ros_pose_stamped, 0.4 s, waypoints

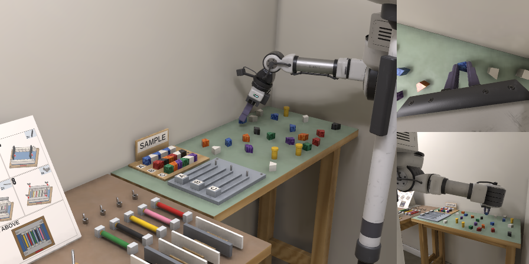R 835 -41 41, 31 28 -91, 68 -73 1, 19. Base. Camera -589 1162 701, 76 -54 -36, -57 -82 1
pose: {position: {x: 0.8347, y: -0.0412, z: 0.0405}, orientation: {x: -0.908, y: -0.359, z: -0.201, w: 0.076}}
gripper: {position: 0.0189}
base: {forward: 0.0000, left: 0.0000, turn_left: 0.000}

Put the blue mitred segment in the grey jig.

pose: {position: {x: 0.7973, y: 0.0178, z: 0.0700}, orientation: {x: -0.880, y: -0.433, z: -0.176, w: 0.086}}
gripper: {position: 0.0130}
base: {forward: -0.0001, left: -0.0002, turn_left: 0.000}
